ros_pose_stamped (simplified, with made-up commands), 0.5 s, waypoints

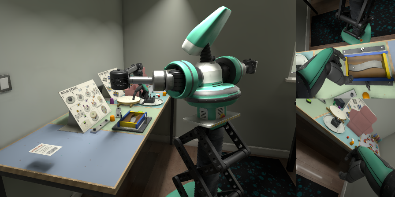R 471 -459 174, 1 1 -100, 77 64 1, 27, tips 16 18 124, 15 76 125, 6 44 74, -10 40 66, -22 39 60. L 408 226 143, 5 49 -87, 43 78 46, 36, tips 15 -11 124, 15 -82 125, 7 -43 74, -10 -41 66, -21 -39 60. Base. Camera -672 936 546, 77 -56 -29, -59 -81 0
right_pose: {position: {x: 0.4705, y: -0.4591, z: 0.1744}, orientation: {x: 0.423, y: 0.906, z: 0.004, w: 0.001}}
right_gripper: {position: 0.0265}
right_thumb: {thumb_x: 0.0156, thumb_y: 0.0181, thumb_z: 0.1243}
right_index: {index_x: 0.0153, index_y: 0.0757, index_z: 0.1251}
right_middle: {middle_x: 0.0062, middle_y: 0.0435, middle_z: 0.0739}
right_ring: {ring_x: -0.0096, ring_y: 0.0404, ring_z: 0.0656}
right_little: {little_x: -0.0217, little_y: 0.0387, little_z: 0.0595}
left_pose: {position: {x: 0.4081, y: 0.2265, z: 0.1426}, orientation: {x: -0.218, y: -0.942, z: -0.254, w: 0.030}}
left_gripper: {position: 0.0363}
left_thumb: {thumb_x: 0.0149, thumb_y: -0.0114, thumb_z: 0.1243}
left_index: {index_x: 0.0149, index_y: -0.0819, index_z: 0.1252}
left_middle: {middle_x: 0.0067, middle_y: -0.0433, middle_z: 0.0738}
left_ring: {ring_x: -0.0099, ring_y: -0.0405, ring_z: 0.0661}
left_little: {little_x: -0.0211, little_y: -0.0389, little_z: 0.0597}
base: {forward: 0.0000, left: 0.0000, turn_left: 0.000}

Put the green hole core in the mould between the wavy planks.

right_pose: {position: {x: 0.4716, y: -0.4589, z: 0.1740}, orientation: {x: 0.423, y: 0.906, z: 0.004, w: 0.001}}
right_thumb: {thumb_x: 0.0155, thumb_y: 0.0180, thumb_z: 0.1243}
right_index: {index_x: 0.0155, index_y: 0.0750, index_z: 0.1251}
right_middle: {middle_x: 0.0063, middle_y: 0.0435, middle_z: 0.0740}
right_ring: {ring_x: -0.0097, ring_y: 0.0400, ring_z: 0.0652}
right_little: {little_x: -0.0211, little_y: 0.0395, little_z: 0.0587}
left_pose: {position: {x: 0.4092, y: 0.2267, z: 0.1420}, orientation: {x: -0.218, y: -0.942, z: -0.253, w: 0.031}}
left_gripper: {position: 0.0364}
left_thumb: {thumb_x: 0.0150, thumb_y: -0.0117, thumb_z: 0.1242}
left_index: {index_x: 0.0149, index_y: -0.0818, index_z: 0.1251}
left_middle: {middle_x: 0.0067, middle_y: -0.0433, middle_z: 0.0739}
left_ring: {ring_x: -0.0099, ring_y: -0.0406, ring_z: 0.0660}
left_little: {little_x: -0.0209, little_y: -0.0388, little_z: 0.0598}
base: {forward: 0.0852, left: -0.1323, turn_left: 0.225}
